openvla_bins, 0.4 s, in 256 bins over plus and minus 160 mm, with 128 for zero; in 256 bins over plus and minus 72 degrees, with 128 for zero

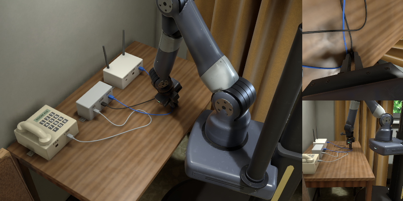R 98 10 1502, 29 45 84, 66 -74 16, 13. Camera 1842, 2 -72 -69

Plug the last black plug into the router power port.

131 127 131 119 121 135 30
